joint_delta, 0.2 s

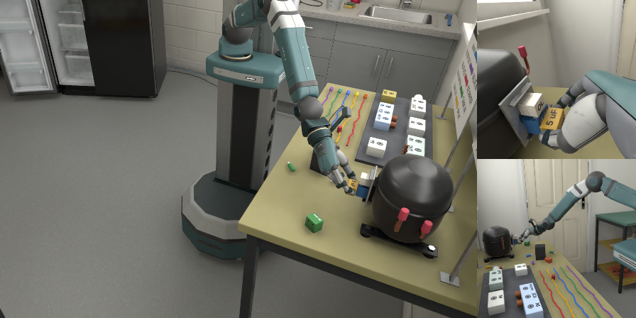R joints -44 55 80 -15 64, 595 564 78, 2 78 -63, 100 -4 -1, 18, tips 14 24 124, 14 69 125, 6 45 63. Torso joints 628. Base. Camera 1387 560 643, -77 -30 -57, -40 92 5

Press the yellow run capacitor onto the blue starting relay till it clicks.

R494514472518515485t504528491i505472490m500500500
